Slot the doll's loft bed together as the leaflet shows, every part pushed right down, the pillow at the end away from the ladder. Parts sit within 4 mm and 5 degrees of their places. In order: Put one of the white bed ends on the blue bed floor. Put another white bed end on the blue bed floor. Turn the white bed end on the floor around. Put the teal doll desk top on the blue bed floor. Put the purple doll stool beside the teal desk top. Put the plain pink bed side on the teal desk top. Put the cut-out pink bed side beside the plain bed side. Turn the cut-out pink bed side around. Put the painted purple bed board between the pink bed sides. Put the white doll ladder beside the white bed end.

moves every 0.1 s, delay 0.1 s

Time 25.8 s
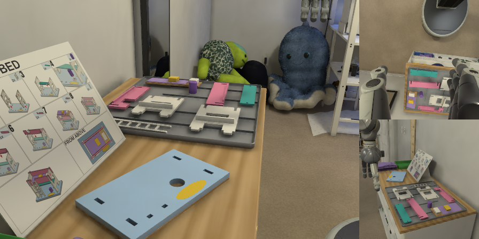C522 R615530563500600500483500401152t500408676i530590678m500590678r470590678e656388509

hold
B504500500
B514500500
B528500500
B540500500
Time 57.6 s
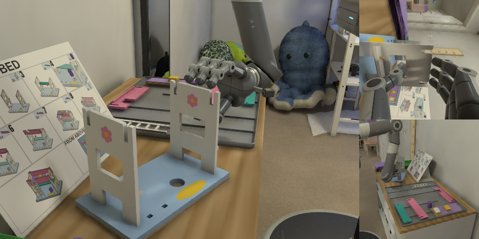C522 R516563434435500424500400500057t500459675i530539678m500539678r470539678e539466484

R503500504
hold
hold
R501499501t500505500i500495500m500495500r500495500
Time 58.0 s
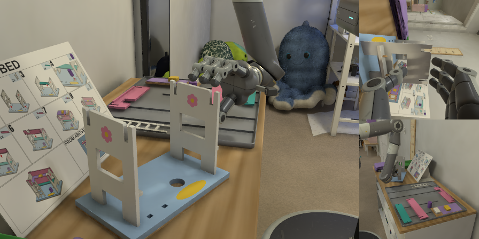C522 R518563436435500424500400500057t500459675i530539678m500539678r470539678e539467486

R502497502t500511500i500488500m500488500r500488500
R503494503t500511500r500488500
R503492504t500501500i500500501m500500501r500499500
R504490505t500507498i500497499m500497499r500497499
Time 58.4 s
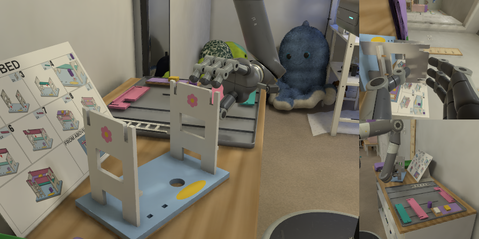C522 R519561437435500424500400500038t500468676i530529678m500529678r470529678e540465487

R505488506501499501500t500503500i500497500m500497500r500497500
R504487505504495503500
R502486504508491505500t500503501
R500486503514487508500t500507498i500496499m500496499r500496499
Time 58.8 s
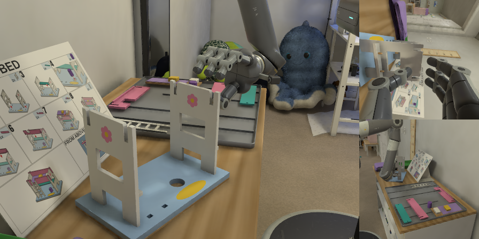C522 R521556439438502421503400495033t500470675i530527678m500527678r470527678e541460489

R499485501518483511500t500502500i500499500m500499500r500499500
R497484500520479513500t500504499i500497499m500497499r500497499
R496485500521477514500t500498502i500501501m500501501r500501501
R496485499521476515500t500498501
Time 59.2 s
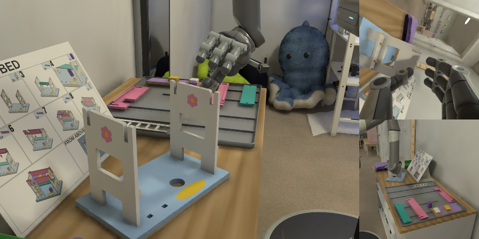C522 R521549439460516410525407473027t500474675i530524677m500524677r470524677e547444481

R496484498520476516500
R496484498519476516500
R496484497518476516500
R495485496517476517500
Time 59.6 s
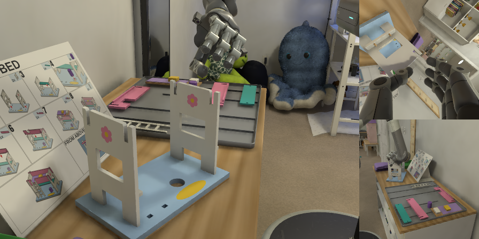C522 R520543439488537408559428463030t500472676i530526678m500526678r470526678e556430472

R495485495516476517500
R495485495515477516500
R494486494515477516500
R493489492515476517500
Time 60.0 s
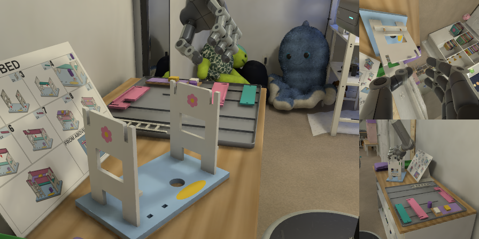C522 R518537437507557418586455476031t500472676i530526678m500526678r470526678e565420465

R493492491515476517500
R492496490515476516500
R493501489516476515500
R493505489517475515500
